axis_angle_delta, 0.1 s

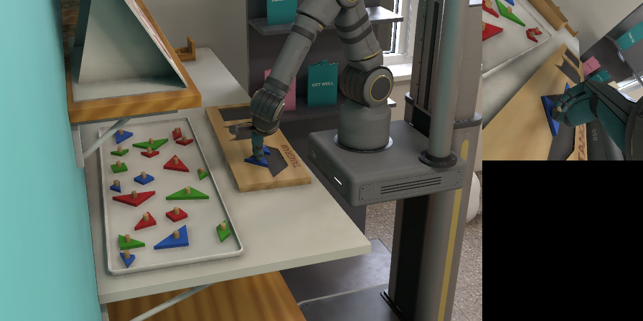R 333 -27 43, -1 -7 -100, -24 -97 7, 6, tips 13 31 104, 20 50 106, 5 49 105. Base. Camera 749 1346 736, -23 -87 -44, -96 27 -3

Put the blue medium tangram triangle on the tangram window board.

position: 0.1 0.0 -0.5; rotation: 0.96 -0.28 0.00 0.1; gripper: 0.3; thumb: 0.0 0.2 -0.1; index: 0.0 -0.1 0.0; middle: 0.0 -0.1 0.0
